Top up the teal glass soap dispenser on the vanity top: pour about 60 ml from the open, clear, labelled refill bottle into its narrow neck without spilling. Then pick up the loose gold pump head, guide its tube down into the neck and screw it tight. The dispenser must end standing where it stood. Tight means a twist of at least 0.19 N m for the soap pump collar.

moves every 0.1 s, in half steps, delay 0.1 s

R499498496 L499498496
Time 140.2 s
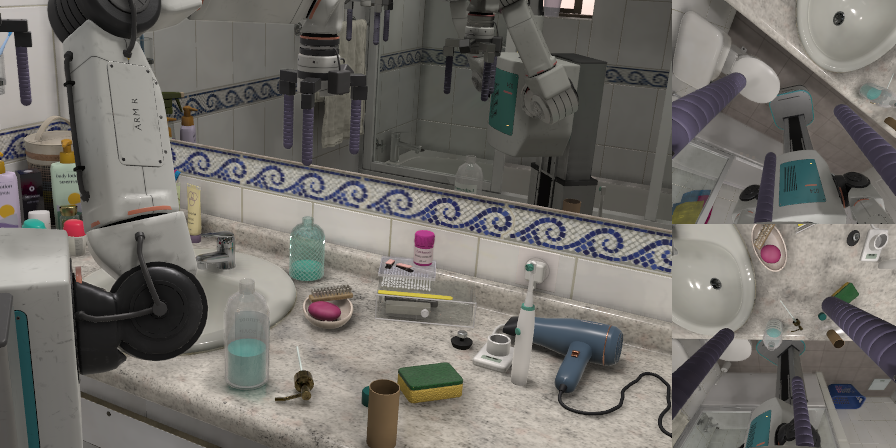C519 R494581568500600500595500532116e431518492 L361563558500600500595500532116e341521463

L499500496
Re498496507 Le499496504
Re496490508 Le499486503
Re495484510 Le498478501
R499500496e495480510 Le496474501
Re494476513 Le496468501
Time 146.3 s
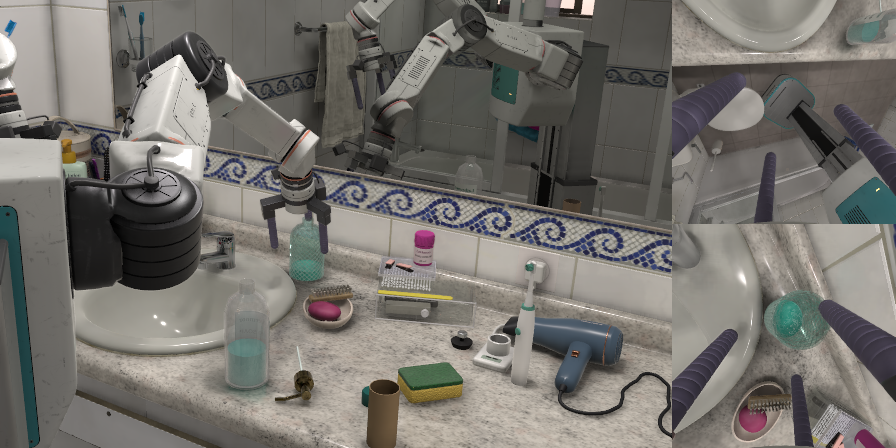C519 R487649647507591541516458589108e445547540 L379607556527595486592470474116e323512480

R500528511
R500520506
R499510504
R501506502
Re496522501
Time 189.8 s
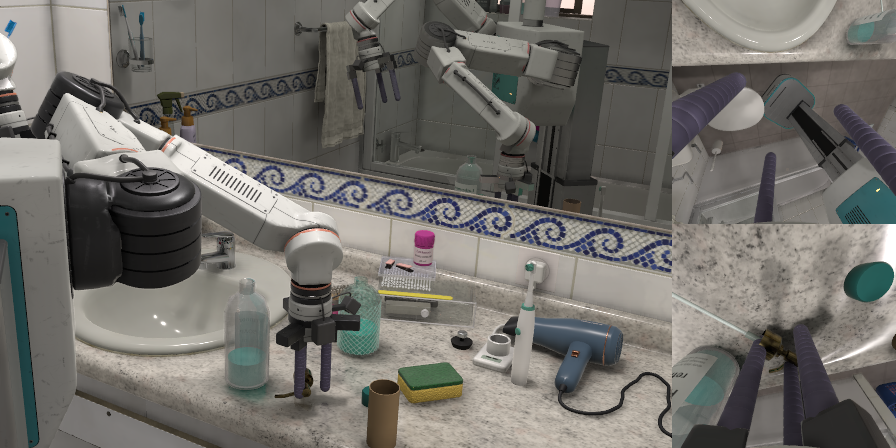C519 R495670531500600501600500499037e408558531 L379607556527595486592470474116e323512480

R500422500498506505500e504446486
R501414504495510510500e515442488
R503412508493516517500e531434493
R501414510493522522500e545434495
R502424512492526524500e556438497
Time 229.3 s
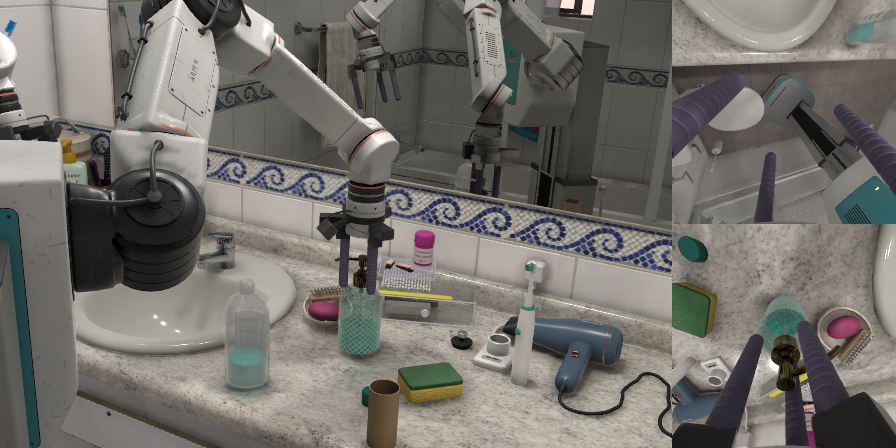C519 R516642573500600500400500502048e451520527 L379607556527595486592470474116e323512480

R499470498
R499442498
R497422497
R497420497500494500494
R497450499500464500500
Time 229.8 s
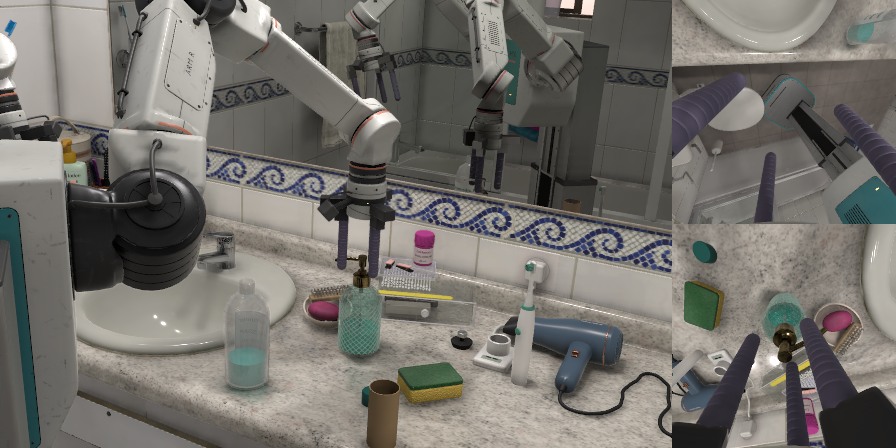C519 R516632574500600500400500502056e449515523 L379607556527595485592470474116e323512480

R499484498500432500500
R502500499500414500500
R502500499500410500500
R499498496500410500500
R496498495500410500500
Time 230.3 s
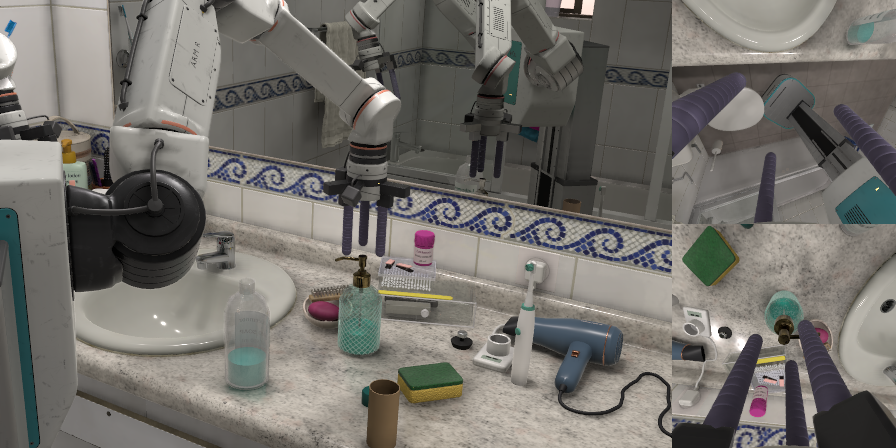C519 R516625574500600499417500444050e454509517 L379607556527595485592470474116e323512480

R497496497500408500500
R497498499502406499500
R499498498502406499500
R499498496500404500500
R499498496500402500500
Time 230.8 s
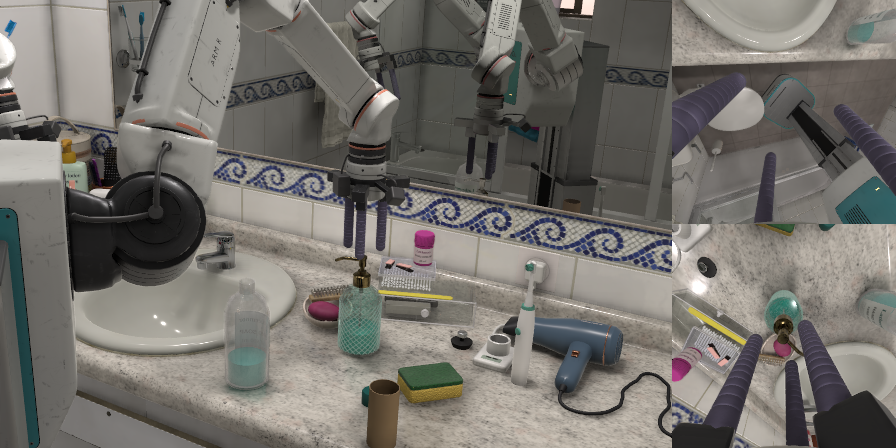C519 R516625574501600500491500400050e464504511 L378607556527595486592470474116e323512480

R499498498500400500500
R499498496500398500500
R497496497500398500500
R497496497500398500500
R499498498500398500500
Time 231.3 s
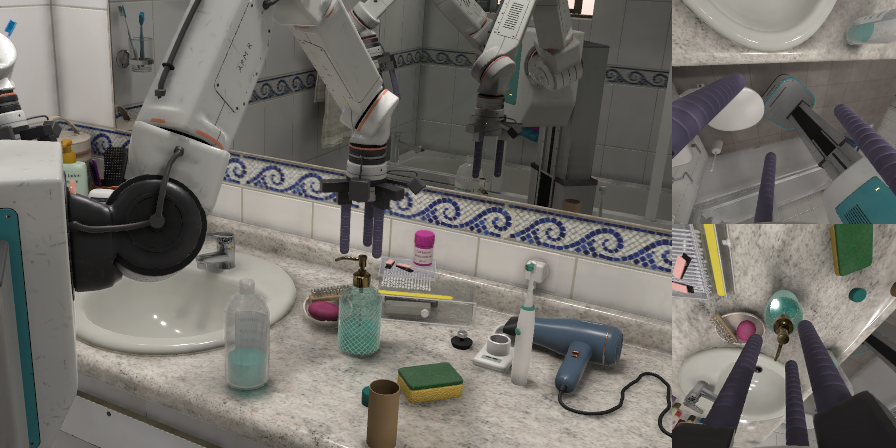C519 R516626574500600500570500428050e478502504 L379607556527595486592470474116e323512480

R499498498500396500500
R499498496500396500500
R499498496500398500500
R499498496500398500500e569526473
R499496496500398500500
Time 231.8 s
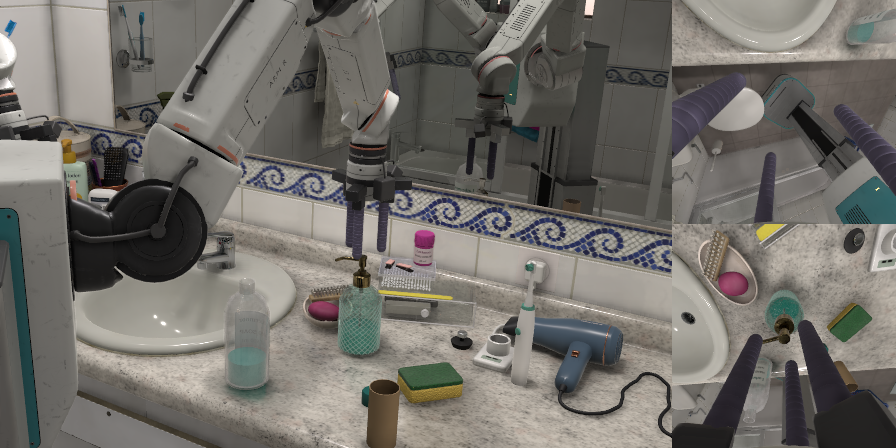C519 R516626574500600500596500528050e495504496 L379607556527595486592470474116e323512480

R499498496500406500500
R499498496500416500500
R497498497500430500500e530520494
R499498496500462500500
hold
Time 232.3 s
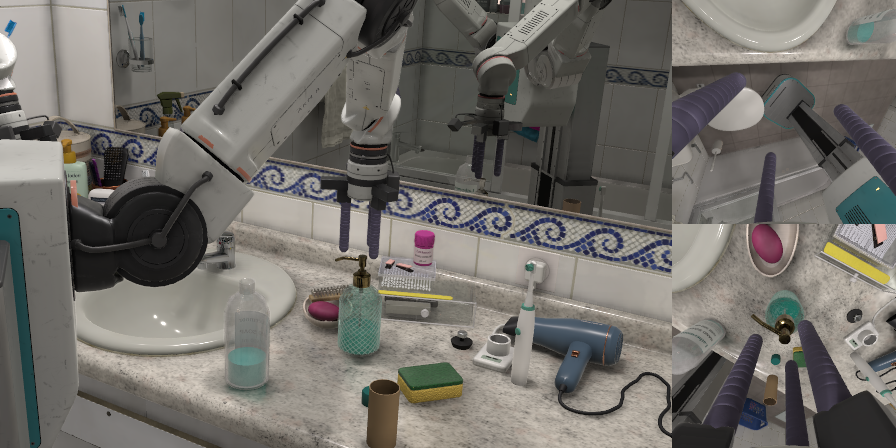C519 R516626574499600500542500591050e509511489 L379607556527595486592470474116e323512480

R497496499500500500500
hold
R499498496500502500497
R499500496500506500500e488496513
R499504496502512499488e475492519
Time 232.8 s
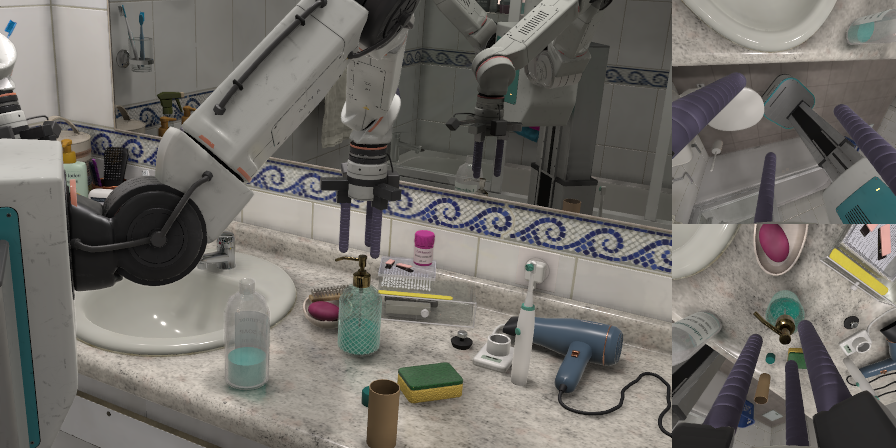C519 R516626574499600500538501592050e509511489 L379607556527595486592470474116e323512480

R497510497500518500500e467490527
R497514497500522500489e463492534
R499520498500520500500e466496535
R499528498500514500492e474504535
R501530497e488510527
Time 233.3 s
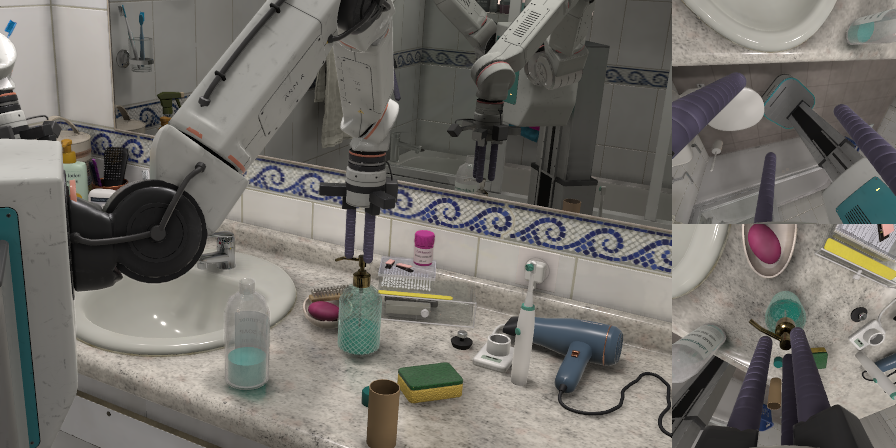C519 R515629574499600500552501585027e501508495 L378607556527595486592470474116e323512480

R499526496
R499516496
R499508496502500499489
R497504497
R497508497500504500500
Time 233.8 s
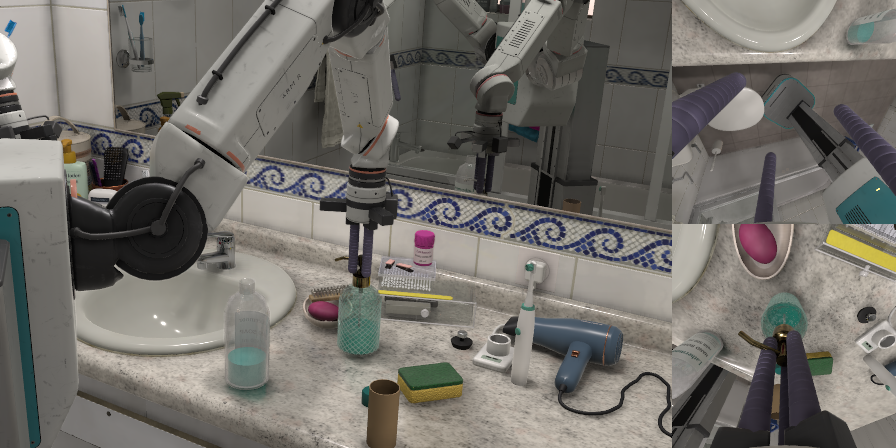C519 R516636574499600500555500584015e499509499 L379607556527595486592470474116e323512480

R499512496500516500500
R501516496500528500500
R501520496500532500500
R501522496500528500500
R501522496500516500500
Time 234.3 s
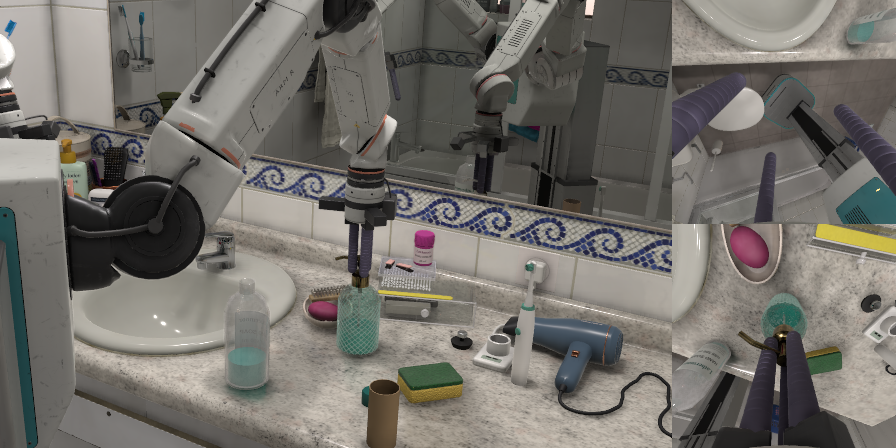C519 R515636574500600501566500575015e496509501 L378607556527595486592470474116e323512480

hold
hold
R501526496500514500500
R501530496500528500500
R501536496500534500500
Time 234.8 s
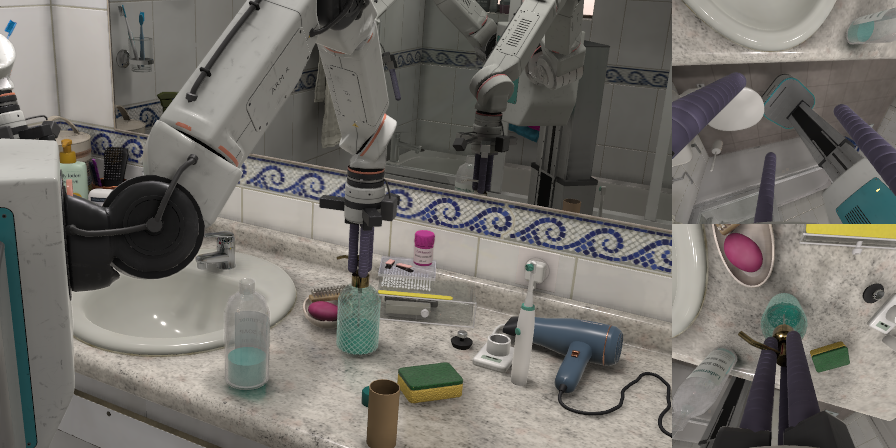C519 R515636574500600501576500565015e494508502 L378607556527595486592470474116e324512481

R501538496498538501500
R501540496499566503500
R501540496501596502500
R501540496500608500500
R502540495498610501500
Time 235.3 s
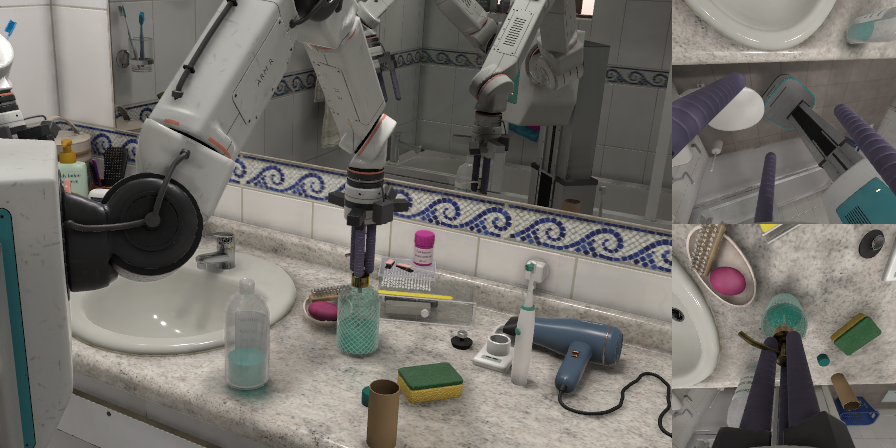C519 R515636574500600501599500517015e486507507 L378607555527595486592470474116e324513481

R502540493500608500500
R502540493500606500500
R502540493500604500500
R502540493500602500500
R502540493500600500500
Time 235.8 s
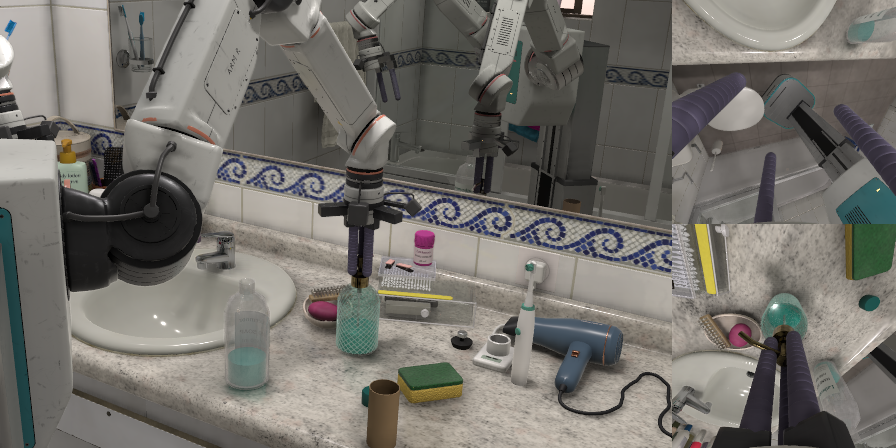C519 R515636574501600501567500426015e471509515 L378607556527595486592470474116e324513481

R502540493500598500500
R502540493500596500500
R502540493500594500500
R502540493500594500500
R502540493498594501500
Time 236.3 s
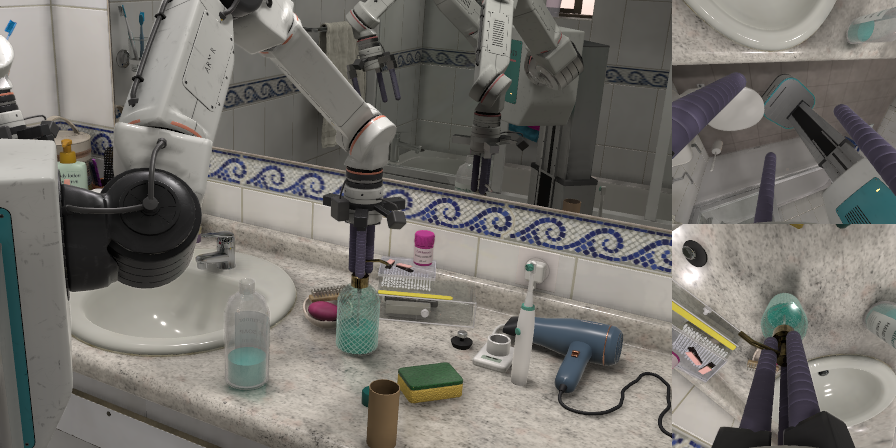C519 R515636574501600500483501401015e460512520 L378607556527595486592470474116e324512481

R502540493498592501500
R502540493500592500500e463544534
R502540495500592500500e463546534
R501540496498582501500e476538528
R499540496498548501500e490528520
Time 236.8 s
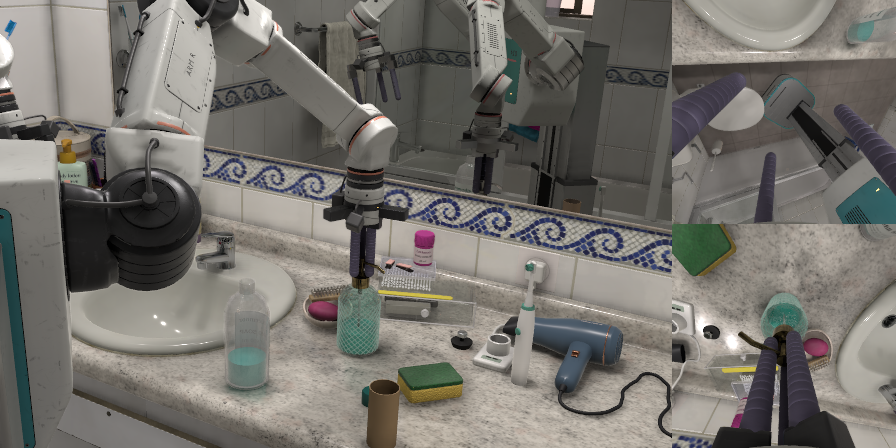C519 R515636574501600500419501441015e451518525 L378607555527595486592470474116e324513480

R500540494498518501500e499522515
Re500518513
hold
hold
hold
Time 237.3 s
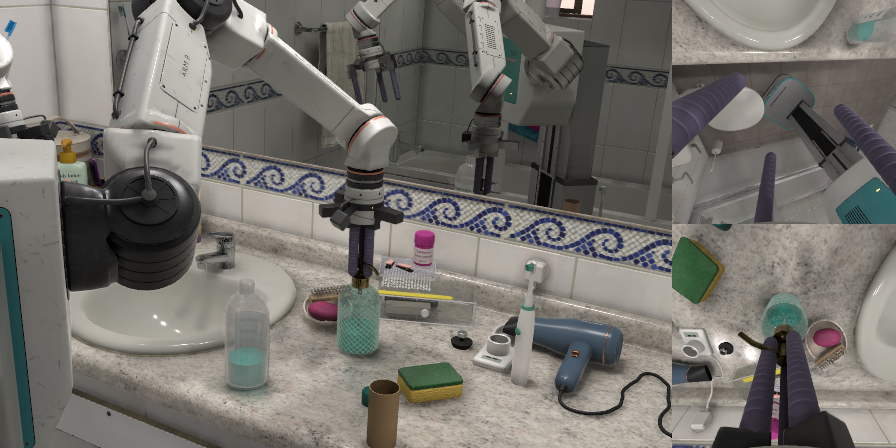C519 R515636574501600500406501467015e449519526 L378607555528595486592470474116e324512481

R500540494
hold
hold
R500544494
R500550494498504501500
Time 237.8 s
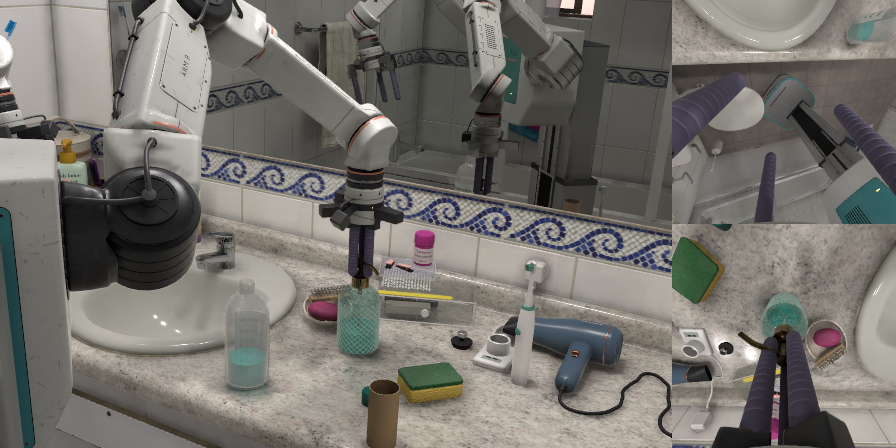C519 R515636574501600500405501467015e449519526 L378607555528595486592470474116e324512481

R500550494498522501500
R500550494498540501500
R501552496498548501500
R501552496498550501500
R500550494498550501500e492534520
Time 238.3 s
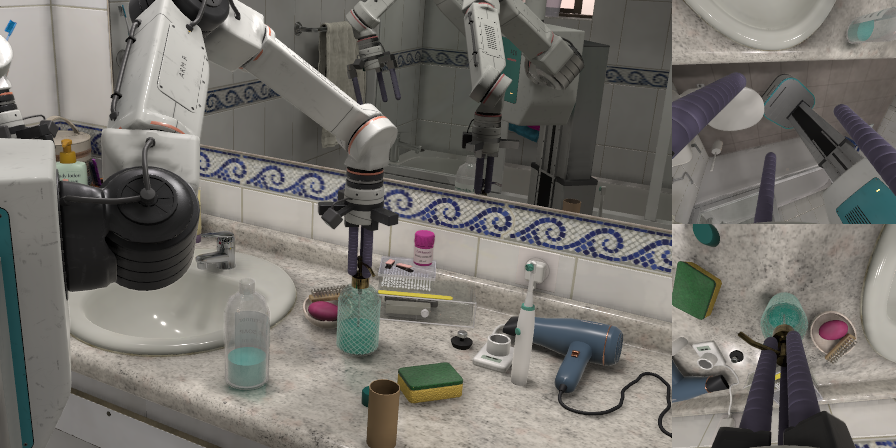C519 R515636574501600500401501486015e448521527 L378607555528595486592470474116e324512481

R500550494499546503500e492534520
R501550496499530503500e498528518
Re503522516
hold
hold
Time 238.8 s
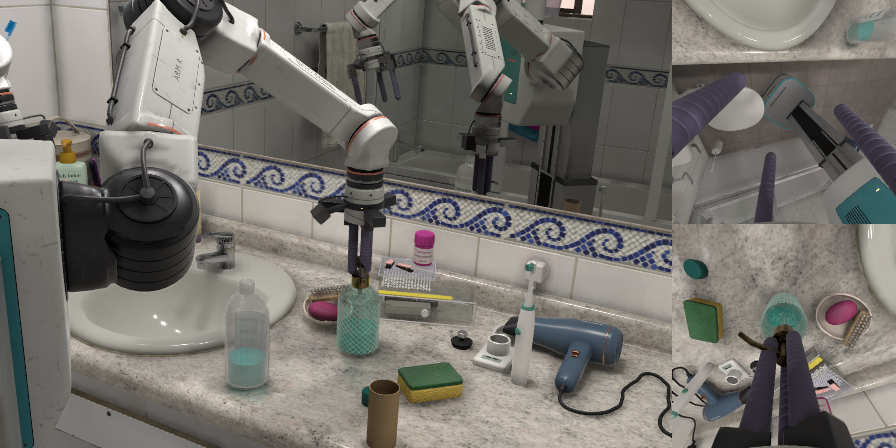C519 R515636574501600500402501520015e446523528 L378607555528595486592470474116e324513481

hold
hold
hold
R500554494
R500558494498504501500
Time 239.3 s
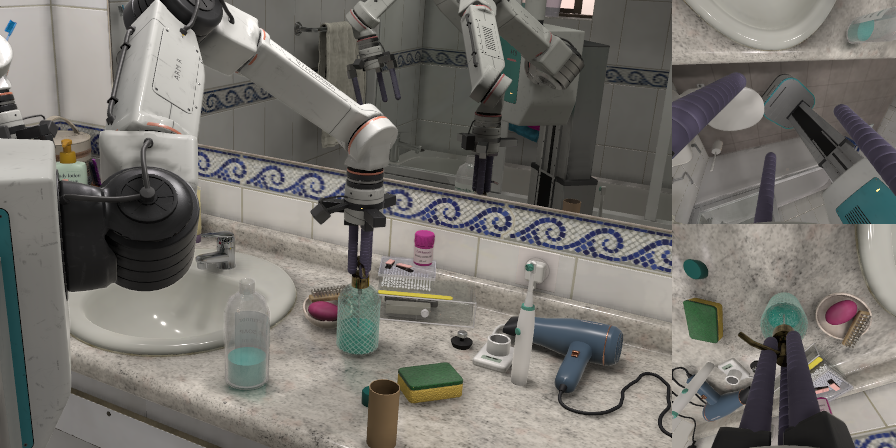C519 R515636574501600500402501520015e446523528 L378607555528595486592470474116e324513481

R500558494498514501500
R500558494499522503500
R501558496499526503500
R501558496496526501500
R500558494496518501500
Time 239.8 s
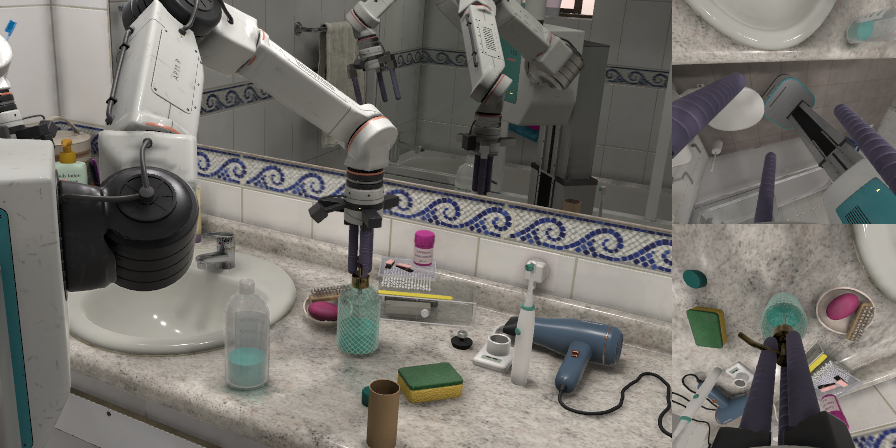C519 R515636574501600501405501532015e446523529 L378607555528595486592470474116e324513481

hold
hold
hold
hold
hold
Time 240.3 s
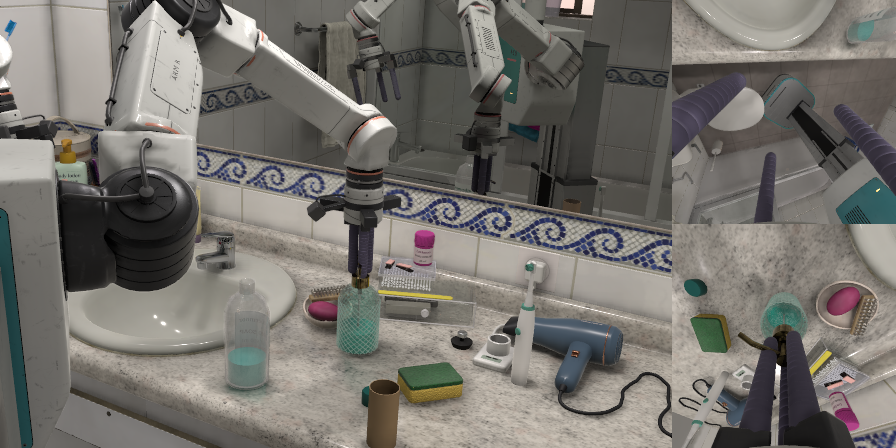C519 R515636574501600500408501538015e445523529 L378607555528595486592470474116e324513481

hold
R500536494
R500518494
R498506494
R498498494499502503540
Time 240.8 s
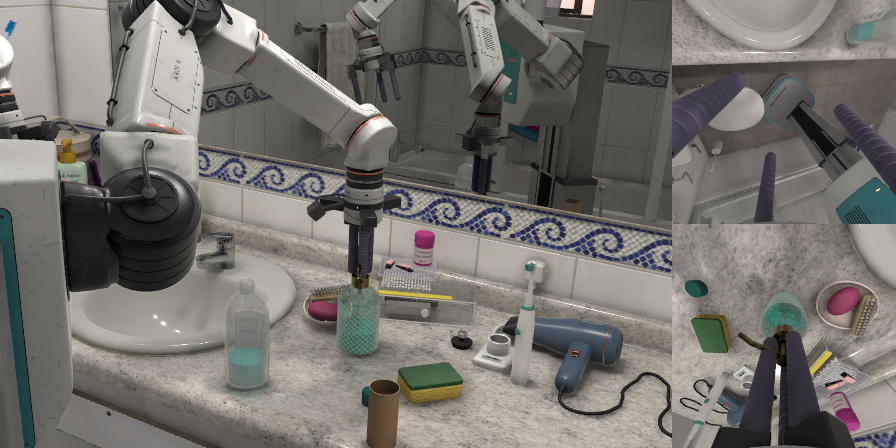C519 R515636574501600500408501539015e445523528 L378607556527595486592470474116e324513481

R497496492498502501540
R497496492500500500540
R496496495500500500540
R499498496500500500540
R499500496500500500540
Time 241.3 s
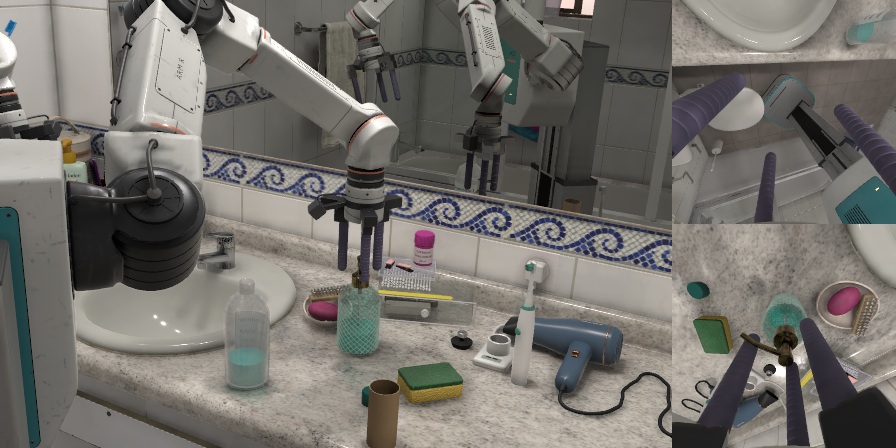C519 R515636574500600499408500540064e444521527 L379607556527595486592470474116e323512480

R499500496500500500521
hold
hold
R497498497499496498500
R495502498497490497500
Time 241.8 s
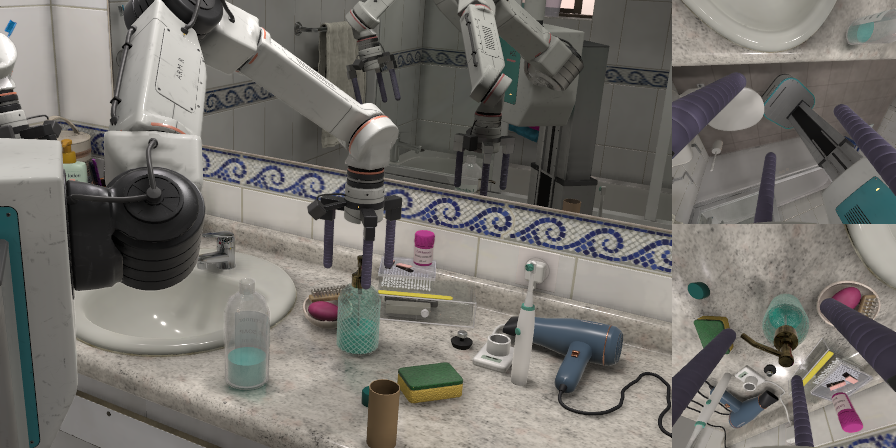C519 R515636574500600499408500540112e444521527 L379607556527595486592470474116e323512480

R493506498494482496500e487520511
R492508501492476494500
R492510501491472493500
R489510500490468491500
R489510498488466491500
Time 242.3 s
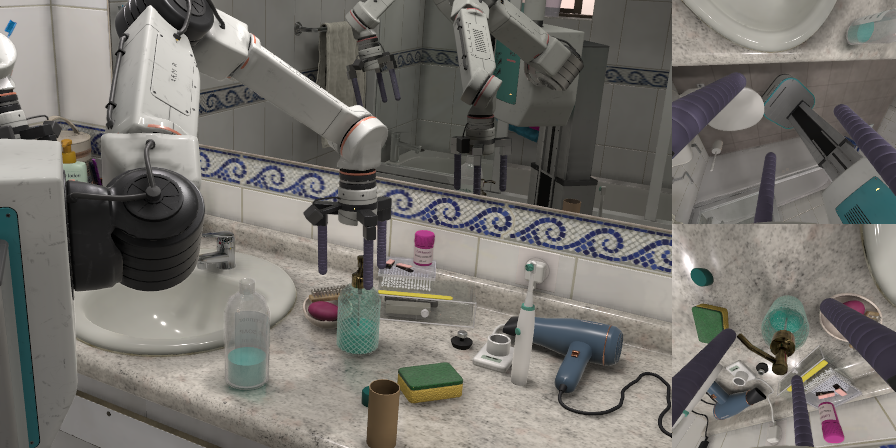C519 R514638574505600494403507522112e440525529 L379607556527595486592470474116e323512480

R489510500488464491500
R490510501490466491500
R489512500490466491500e465530510
R489512500488466489500e465532508
R490510501488466489500e469530507
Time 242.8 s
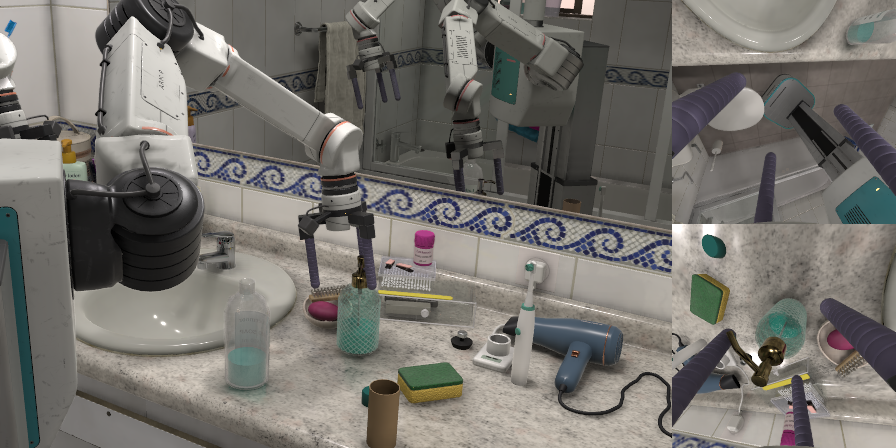C519 R511641575517598487402515488112e432530530 L379607556527595486592470474116e323512480

R490510501488466491500
R489510500488466491500
R489510500490466491500
R490510501490466491500
R492514501490468491500
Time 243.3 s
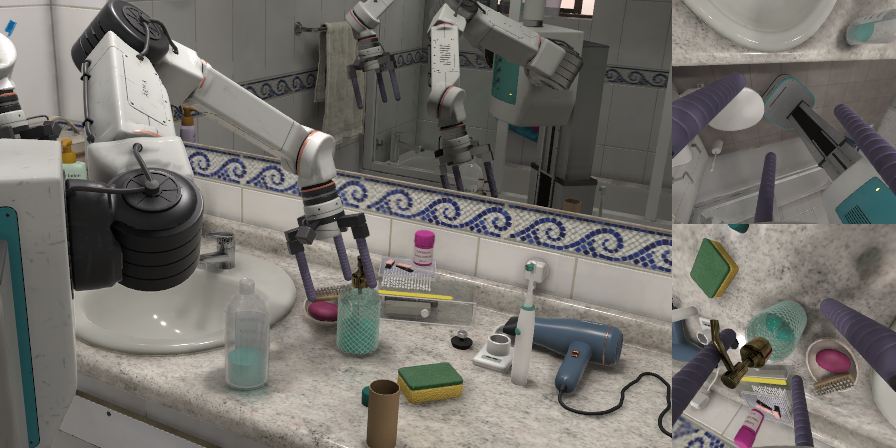C519 R509645576531594484413521455112e424535531 L379607556527595486592470474116e323512480

R496518501491472493500
R504526499494480494500
R511534494497488497497
R514536493497494499500
R514530493
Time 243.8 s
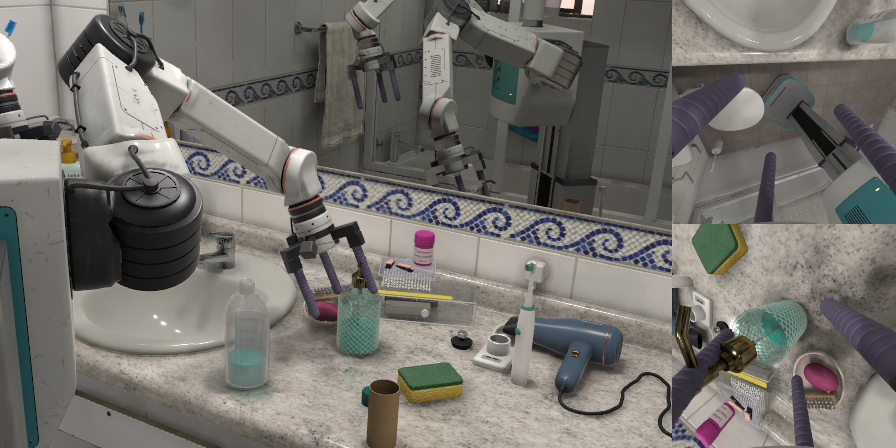C519 R508651576540591485427521436112e420541532 L378607556527595486592470474116e324512480

R509520495
R505510496
R501502496
hold
hold
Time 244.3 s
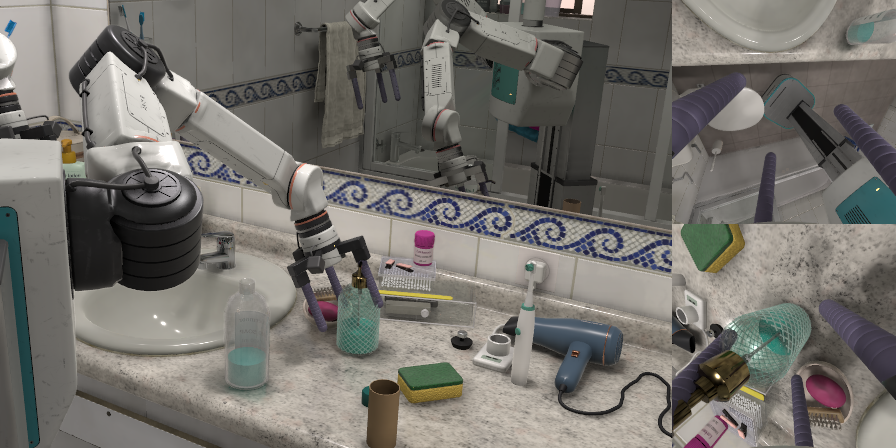C519 R511657576540590485428521434109e422544534 L379607556527595486592470474116e323512480

R499498496502500499472
hold
hold
hold
hold
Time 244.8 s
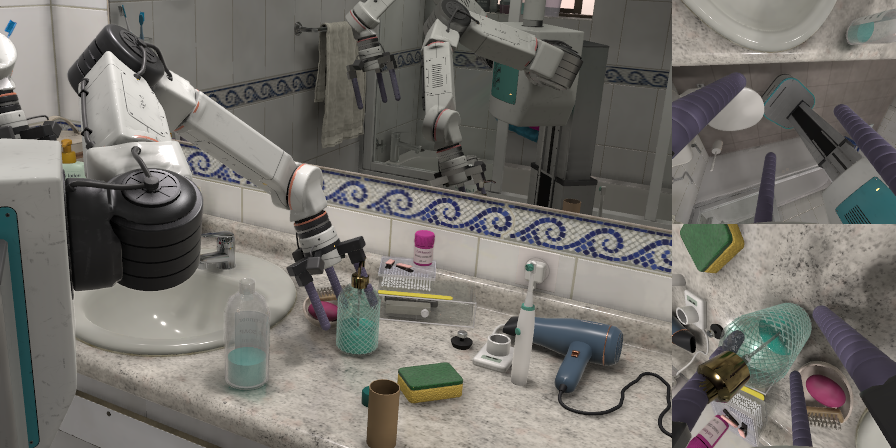C519 R511657575540590485428522434093e422544533 L379607556527595486592470474116e323512480

hold
hold
hold
hold
hold
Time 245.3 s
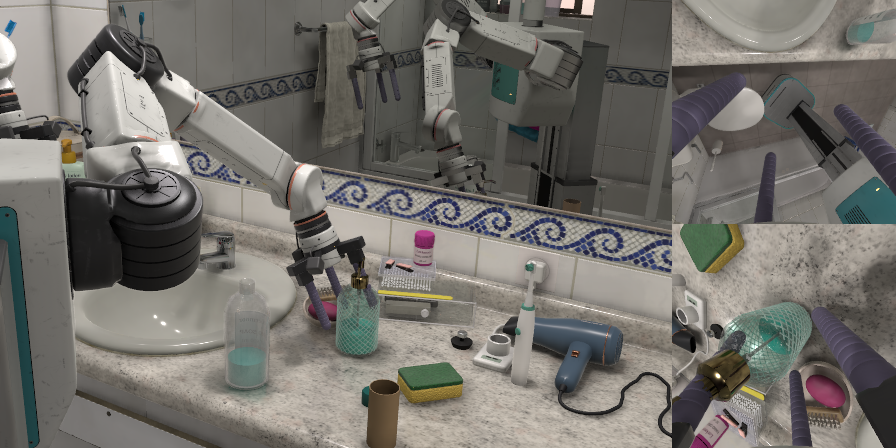C519 R511657575540590486428522434089e422544533 L379607556527595486592470474116e323512480

R498498501
hold
hold
hold
R499488496
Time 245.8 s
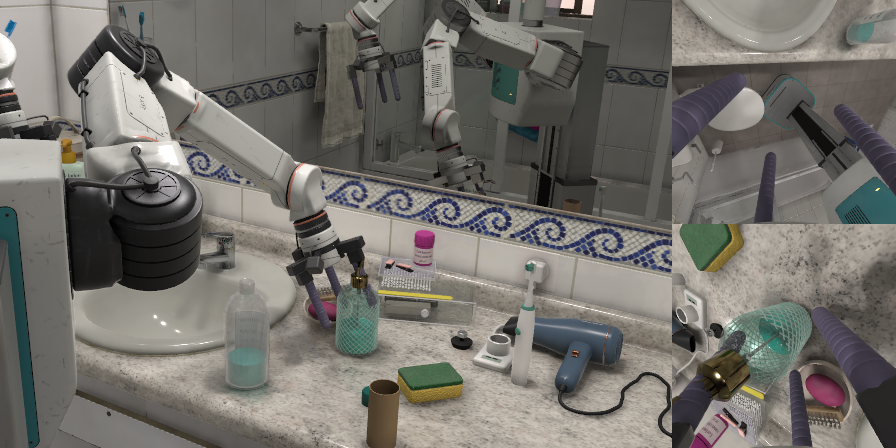C519 R511657576540590485428522434089e422544534 L379607556527595486592470474116e323512480

R499476496
R499452498
R499432496e489476487
R497416497e488472483
R497412497
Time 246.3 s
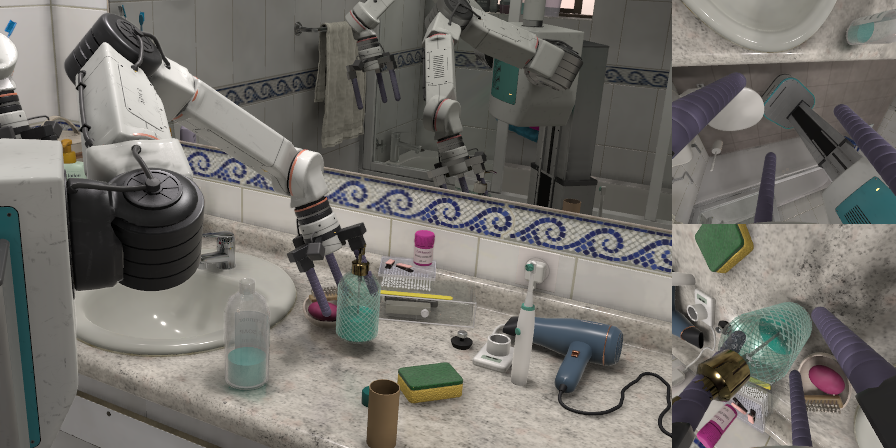C519 R511651576540591486428521434089e421539531 L379607556527595485592470474116e323512480

R495422504499496498500
R496436514499488498500
R493454528500480500500
R488470538500474500500
R485486548499468498500
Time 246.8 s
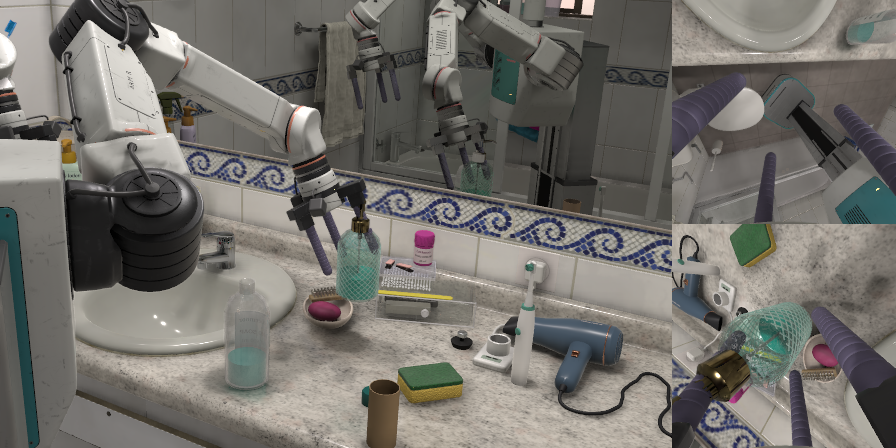C519 R510632578541590488432522430089e419529526 L379607556527595486592470474116e323512480

R483494555500464500500
R483494555500462500500
R483494553502462499500
R483494553502462499500
R481494553502462499500
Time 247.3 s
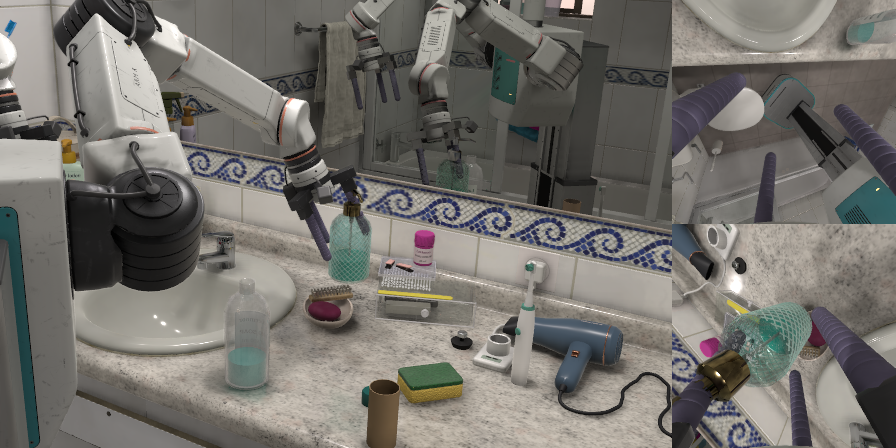C519 R506630594542591503461521410089e421528525 L379607556527595485592470474116e323512480

R481494553502464499500
R481494553502464499500e517508511
R481494553500464500500e522508514
R481494553500462500500
R483494553502462499500
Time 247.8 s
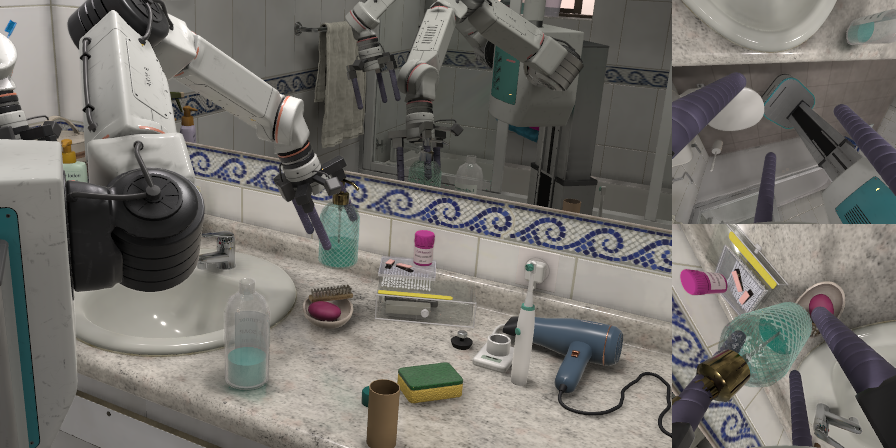C519 R501630610538591517495521402089e427527527 L379607556527595486592470474116e323512480

R483494553502464499500
R480494552502464499500
R478492552502462499500
R478492552502462499500
R481492553502464499500
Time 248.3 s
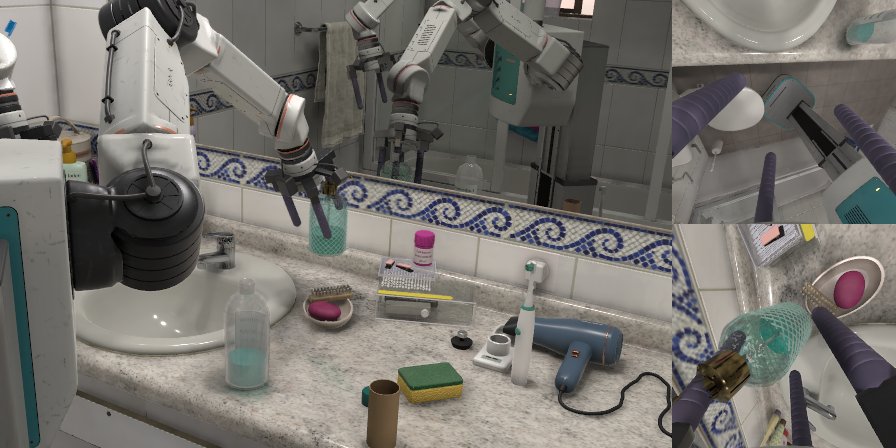C519 R496630626530591530530521407089e437526529 L379607556527595486592470474116e323512480

R480494552502464499500
R480494552502462499500
R480494552503462501500
R479496550503464501500
R479502543502466499500
